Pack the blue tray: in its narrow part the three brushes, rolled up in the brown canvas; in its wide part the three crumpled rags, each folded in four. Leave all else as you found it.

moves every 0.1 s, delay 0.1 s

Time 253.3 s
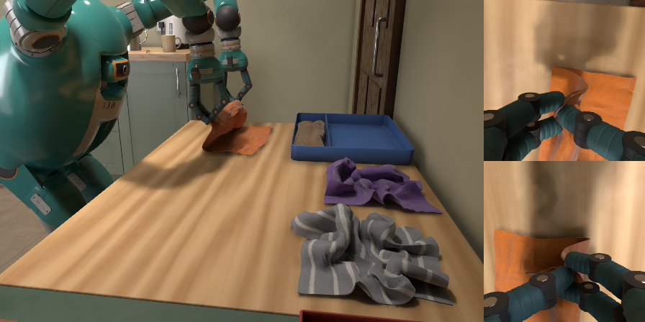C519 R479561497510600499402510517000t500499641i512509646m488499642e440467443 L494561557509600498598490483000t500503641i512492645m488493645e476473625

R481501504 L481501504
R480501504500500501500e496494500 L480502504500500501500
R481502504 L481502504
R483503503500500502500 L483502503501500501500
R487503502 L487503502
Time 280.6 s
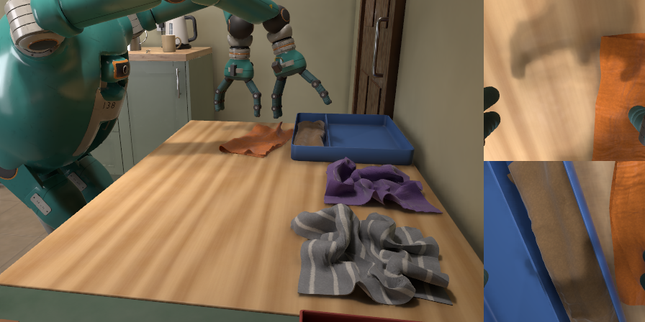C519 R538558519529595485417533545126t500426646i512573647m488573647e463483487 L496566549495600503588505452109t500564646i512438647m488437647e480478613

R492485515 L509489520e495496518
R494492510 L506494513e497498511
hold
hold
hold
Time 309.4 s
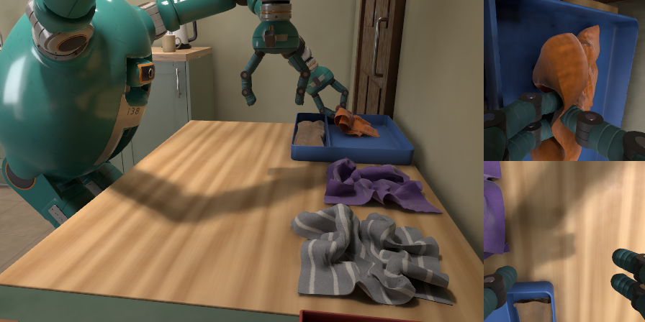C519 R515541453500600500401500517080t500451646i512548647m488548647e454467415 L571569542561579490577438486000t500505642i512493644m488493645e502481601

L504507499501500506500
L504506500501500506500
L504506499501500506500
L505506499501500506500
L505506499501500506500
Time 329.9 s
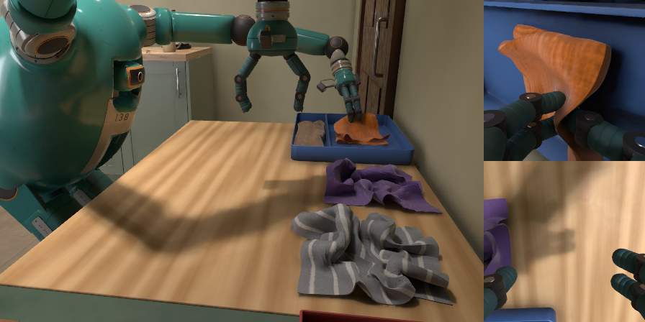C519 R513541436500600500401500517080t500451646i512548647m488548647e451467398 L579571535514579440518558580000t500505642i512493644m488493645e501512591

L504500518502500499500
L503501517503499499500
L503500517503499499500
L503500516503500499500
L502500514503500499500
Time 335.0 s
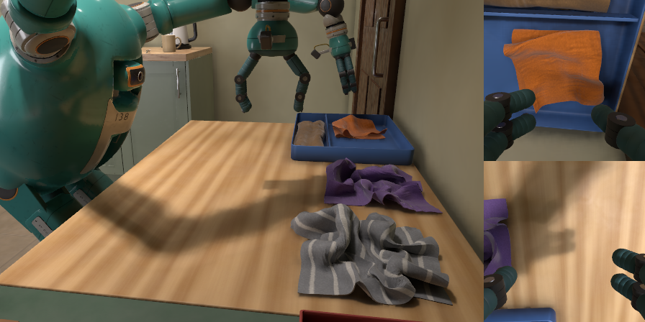C519 R513541436500600500401500517080t500451646i512548647m488548647e451467398 L577552545525596488519508598042t500529644i512470646m488470646e498486591

L502512505501500501500t500502502i500501501m500501501
L502512504501500501500t500499501i500503501m500503501
L502513504501499501500i500503501m500503501
L502513503501499501500t500492498i500505499m500505499
L502512503501500501500t500498500i500502500m500503500
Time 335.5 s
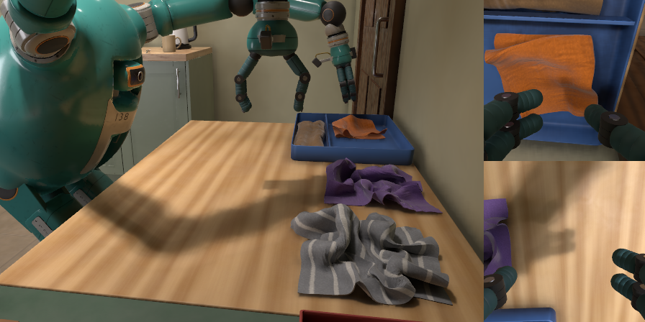C519 R513541436500600500401500517080t500451646i512548647m488548647e451467398 L578558548523597489518506598033t500525645i512475646m488475647e499489590

L502512503501500501500t500497501i500504501m500504501
L502512502501500501500t500498502i500503501m500503501
L502512502501500501500t500497501i500504500m500505500
L501512502t500495500i500506500m500506500
L501512501500500501500
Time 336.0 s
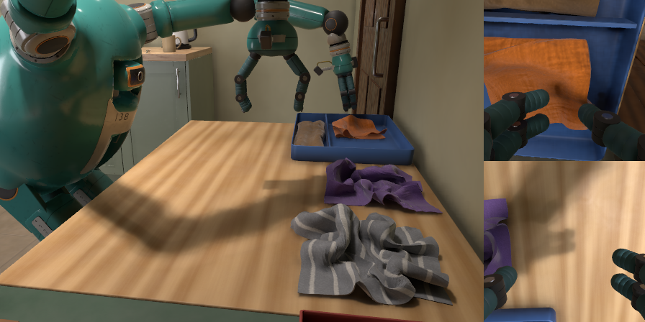C519 R513541436500600500401500517080t500451646i512548647m488548647e451467398 L579565549521597491518505598023t500520646i512480647m488481647e501494588

L501513500500500501500t500494498i500504499m500504499
L501515500t500488496i500508497m500509497
L502515501t500500501i500501500m500501500e502505495
L501514501500500501500t500504502
L501513500
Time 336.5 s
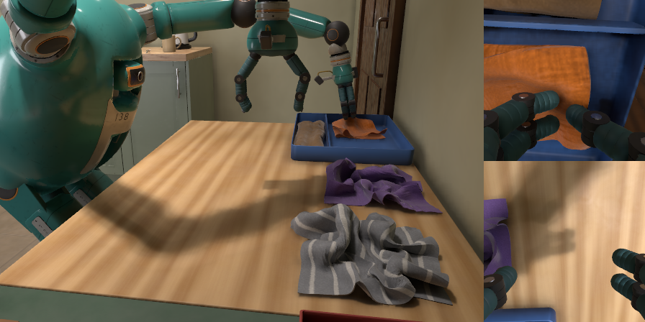C519 R513541436500600500401500517080t500451646i512548647m488548647e451467398 L579572550520598491518505598004t500510644i512488645m488489645e502498586

L501512500
L501508500m500499500
L502503500
L502498499
L503494498500500499500
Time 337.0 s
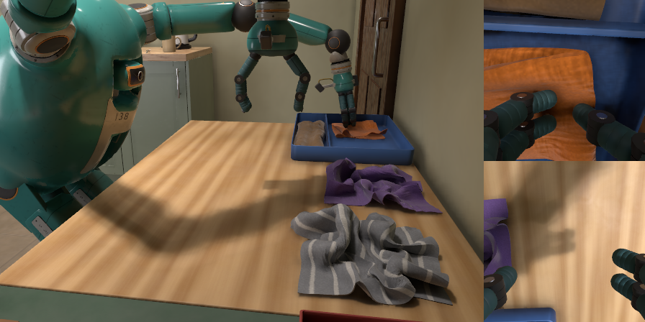C519 R513541436500600500401500517080t500451646i512548647m488548647e451466398 L580577550519598491518505598013t500516646i512486646m488486647e502501584

L504490498500500497500
L504488498500500496500
L505487498499500496500
L506489498499500496500
L507492498499500496500
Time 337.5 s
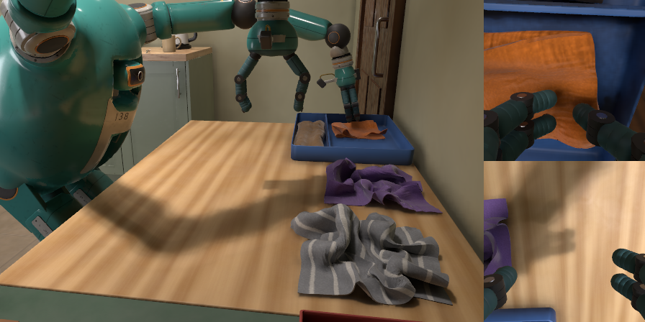C519 R513541436500600500401500517080t500451646i512548647m488548647e451466398 L582572549524597491518505598013t500516646i512486646m488486647e502498585

L508496498499500496500
L510499498499500495500
L511502498500500495500
L512504498500500496500
L510505498499500497500
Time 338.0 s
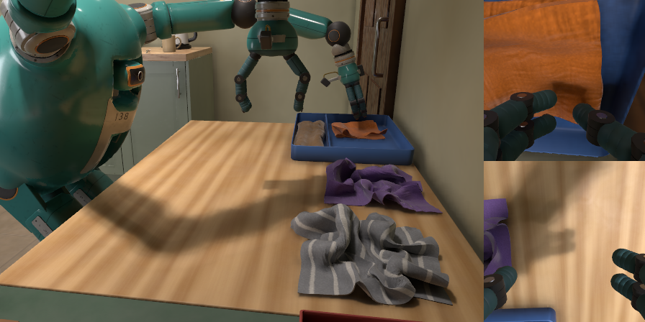C519 R513541436500600500401500517080t500451646i512548647m488548647e451466398 L587570548532594490518505598013t500516646i512486646m488486647e502498584

L506505499499500498500
L504506501
L503509501500500499500
L502511501
L502511501500500499500
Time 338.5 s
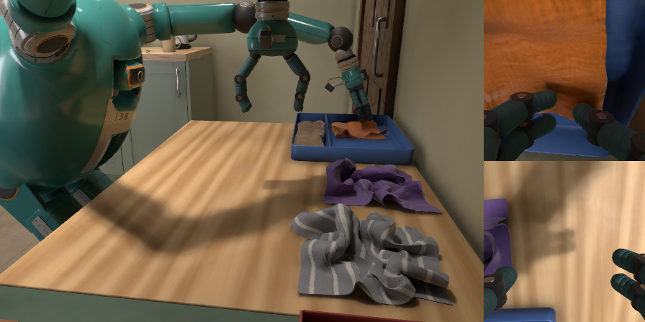C519 R513541436500600500401500517080t500451646i512548647m488548647e451466398 L590574547535593489519505598013t500516646i512486646m488486647e503502582

L501509502
hold
hold
hold
L500495500t500501500i500499500m500499500
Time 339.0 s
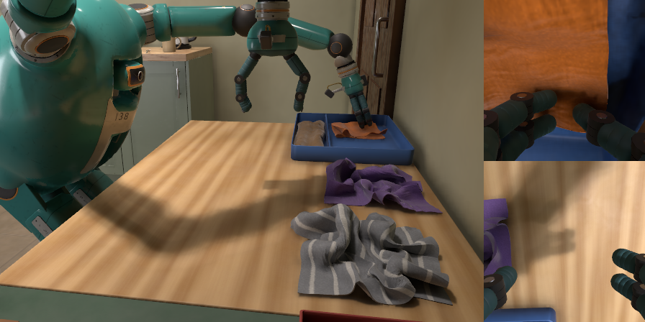C519 R513541436500600500401500517080t500451646i512548647m488548647e451466398 L591577548536593489519505598013t500516646i512486646m488486647e503504582

L498490500t500502500i500498500m500497500
L496487500i500498500e499487505
L495488500t500503500i500497500m500497500
L494486500
L493485500500501500500t500503500i500496500m500497500
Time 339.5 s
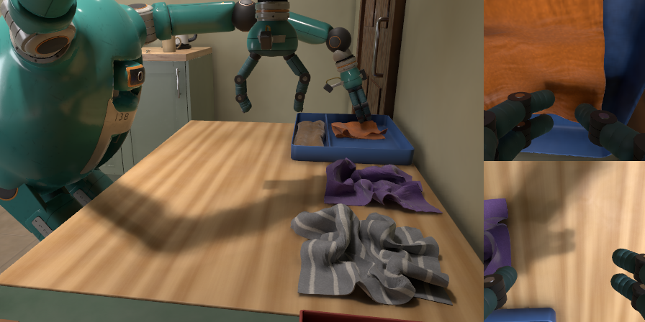C519 R513541436500600500401500517080t500451646i512548647m488548647e451467398 L589572548536593489519505598018t500518646i512483647m488483647e502500584

L491483499501504501500t500503500m500497500
L488481498502508502500t500503500i500496500m500496500
L484478495502510503500t500504500i500496500m500495500
L479476494503511504500
Re500500500 L476475492503511503500t500506500i500495500m500495500e493479509
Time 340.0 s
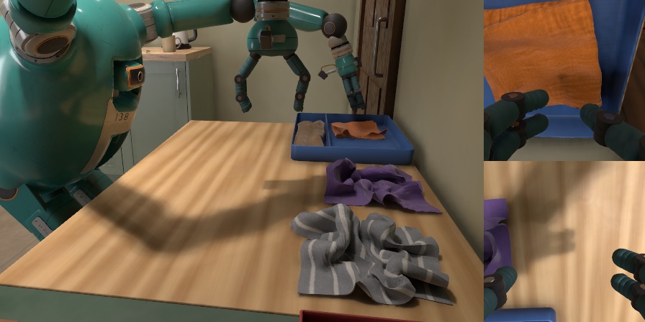C519 R513541436500600500401500517080t500451646i512548647m488548647e451467398 L584563547532594487528503596027t500523646i512478647m488478647e500493589

L474475490502510503500t500503500m500497500e492478509
L473477490502510503500t500506500i500494500m500494500
L473478489503510503500t500503500i500497500m500497500
L475482488503510503500t500506500i500494500m500494500
L477486488503511503500t500503500i500497500m500497500
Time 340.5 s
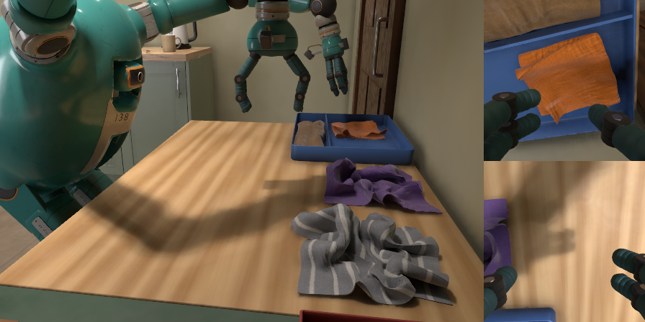C519 R513541436500600500401500517080t500451646i512548647m488548647e451467398 L570550542525596487546500589041t500530646i512472647m488472647e496483595

L478490487503513503500t500507500i500493500m500493500
L479492487503515503500t500503500i500497500m500497500
L480493486504516502500t500507500i500493500m500493500
L480493485504516501500t500503500i500496500m500497500e499491495
L480494484504516501500t500507500i500492500m500492500
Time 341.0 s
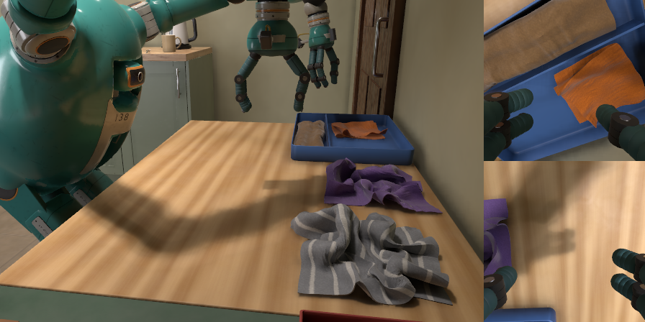C519 R513541436500600500401500517080t500451646i512548647m488548647e451467398 L558544535518598487567497575054t500536646i512465647m488465647e495479595

L480494483504516502500t500503500i500496500m500496500
L480495483504516502500t500507500i500493500m500492500
L481495482504516501500t500504500i500497500m500496500
L481495481504516501500t500508500i500493500m500493500
L481495480504516502500t500504500i500496500m500496500
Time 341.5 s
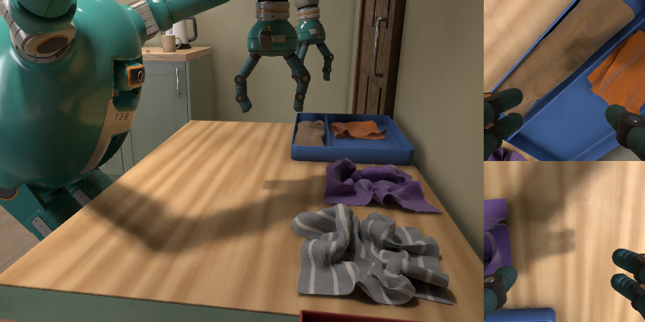C519 R513541436500600500401500517080t500451646i512548647m488548647e451466398 L547541526512599490586494551071t500544646i512457647m488456647e495476591

L481496480504515502500t500507500i500492500m500493500
L481497479504516501500t500504500i500496500m500496500e502494483
L481498478504516501500t500507500i500493500m500493500e502494481
L482498477504516502500t500503500i500497500m500497500e503496479
L482498476504516502500t500506500i500493500m500493500
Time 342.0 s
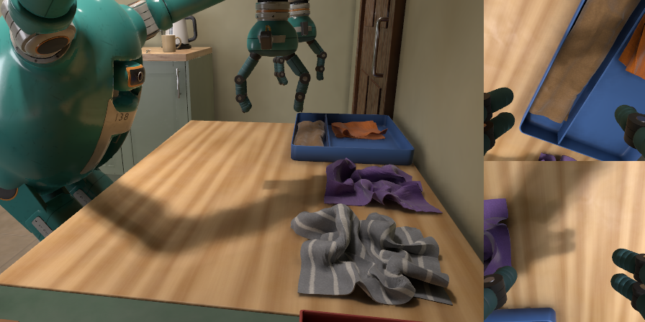C519 R513541436500600500401500517080t500451646i512548647m488548647e451467398 L536539515508600495597494523087t500553646i512449647m488449647e496474583

L484499478504514501500
L490501486503509501500t500504499
hold
L500500500
hold
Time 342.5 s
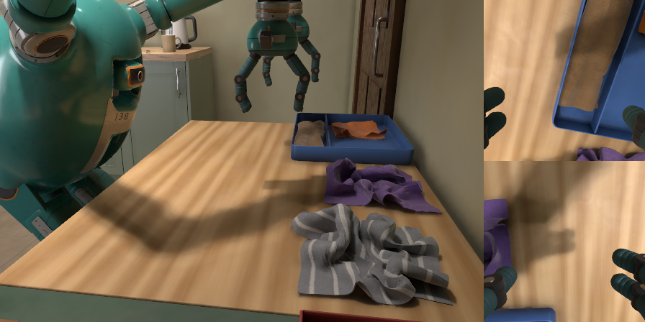C519 R513541436500600500401500517080t500451646i512548647m488548647e451466398 L530539506505600499600495503099t500559646i512442647m488442647e497473575

hold
B500496500
B499490499
B498483499
B497476499
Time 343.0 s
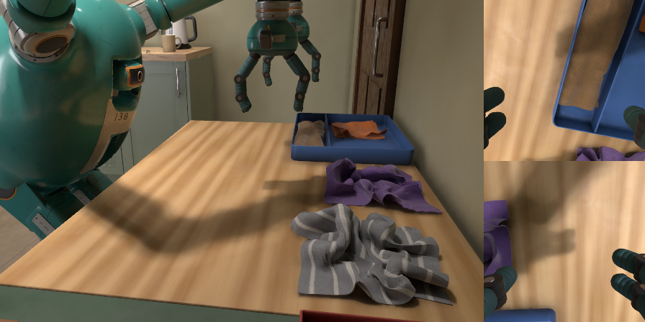C519 R512541435500600500401500517080t500451646i512548647m488548647e450466397 L530539505505600499600495503100t500559645i512442647m488442647e497473573

B496471499
B496468498
B496467498
B496467498
B496468499
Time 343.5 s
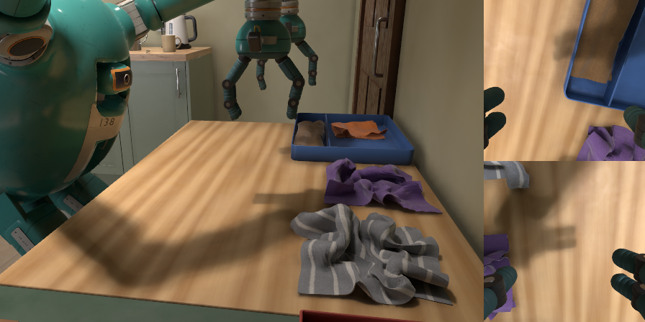C519 R507541419500600500402500517080t500451646i512548647m488548647e445466382 L525539489505600499600495502100t500559645i512442647m488442647e493473558

B497472499
B497477499
B498484499
B499491500
hold
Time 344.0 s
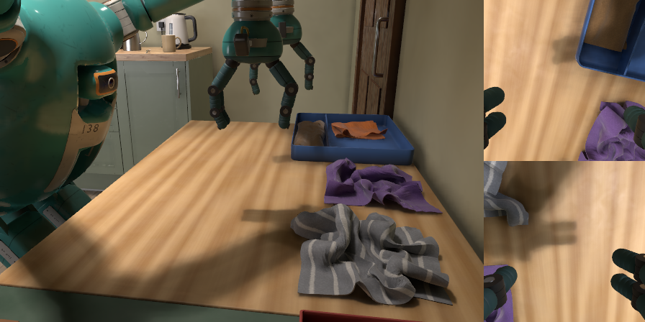C519 R503541405500600500402500518080t500451646i512548647m488548647e441466368 L521539474505600499600495502100t500559645i512442647m488442647e489473544

hold
hold
hold
hold
R509502503500500499500t500498500i500502500m500502500 L506502495500502499500
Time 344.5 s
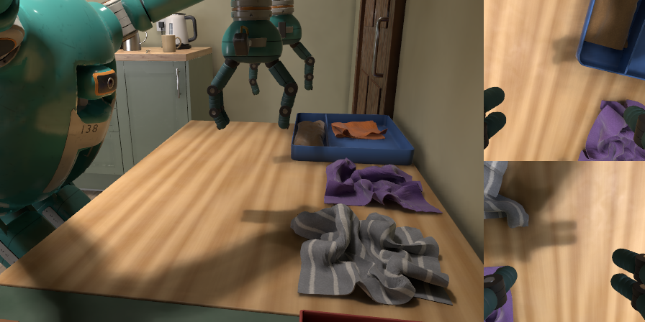C519 R503541405500600500402500518080t500451646i512548647m488548647e441466367 L521539474505600499600495502100t500559645i512442647m488442647e489473543

R518503506500500498500t500497500i500504500m500504500 L512505491500504499500
R523504508500500497500 L515506489500504499500
R523504508499500497500t500496500i500504500m500504500 L515506489500504498500
R522504507499500497500 L514506489500504498500
R522504507500500497500t500496500i500503500m500503500e514502514 L514506490500504498500
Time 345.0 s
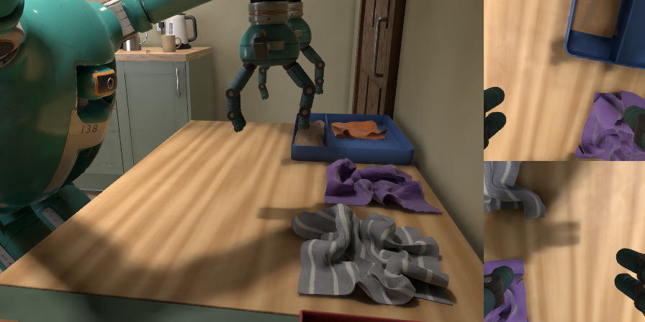C519 R512543407504600499402504518087t500448646i512552647m488551647e447468372 L527541470507600499600493496100t500559645i512442647m488442647e490476538

R522504507500499497500 L514505489500505498500
R522504507499499497500t500497500i500503500m500503500 L514505489500505498500
R522504507499500497500 L514506489500504498500
R522503507500500497500t500497500i500504500m500504500 L514506489500504498500
R522504508500500497500t500498499 L514505489500504498500e499504484
